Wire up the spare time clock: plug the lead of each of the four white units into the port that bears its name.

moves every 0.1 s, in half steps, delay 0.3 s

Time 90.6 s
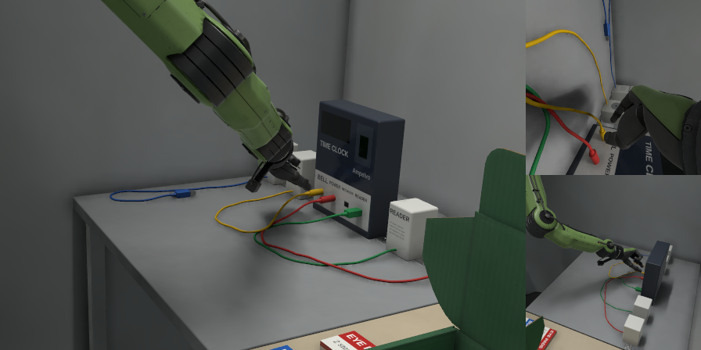C517 R526600586567561542446502584011t515528624i515565625m507544574r490540566e492531486

R472484497496488498500t500497500i500503500
R472504501500500500500
R464522506502508502500
R447536515505514506500
R430544523505518508500
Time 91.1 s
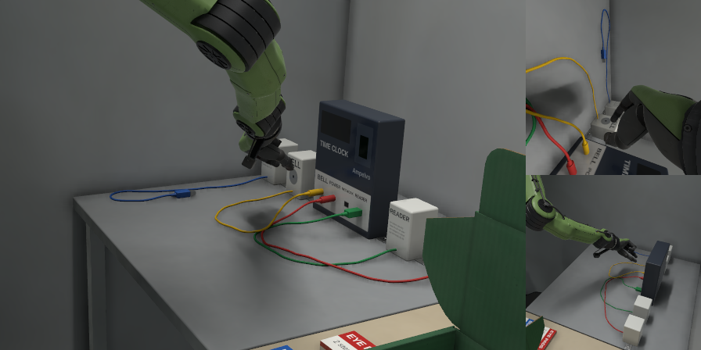C517 R518594585562561549435506575013t515527624i515567625m507544574r490540566e498521483

R419542531503516508500
R415534535501512508500
R413526535499510510500
R411520535499508510500
R411514537499506510500
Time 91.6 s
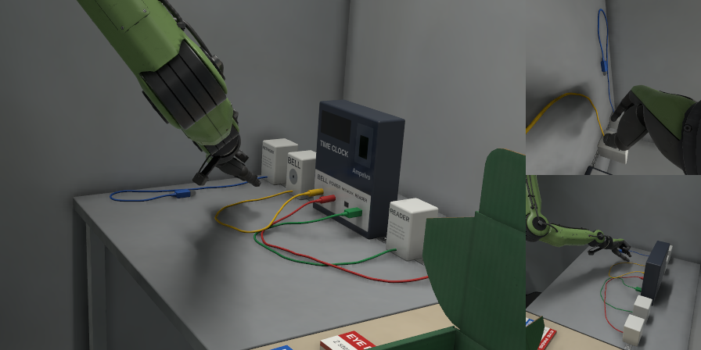C517 R499605591565564542446500584015t515525624i515568625m507544574r490540566e477544484

R412510539499504510500
R413506537499502510500
R423500532499500510500
R442498524499500508500
R459498516
